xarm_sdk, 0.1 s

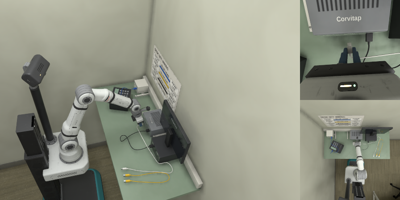R 574 67 63, 25 2 -97, 10 -100 1, 15. Base. Camera 187 -1031 1458, 27 66 -70, 96 -28 10
arm.set_servo_cartesian([574.3, 67.3, 62.8, 179.5, -14.7, 5.8])
arm.set_gripper_position(114)
base.move(0.0, 0.0, 0.0)

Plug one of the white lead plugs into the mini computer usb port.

arm.set_servo_cartesian([587.3, 69.3, 54.5, 179.6, -14.9, 3.7])
arm.set_gripper_position(61)
base.move(0.1, 0.0, 0.0)
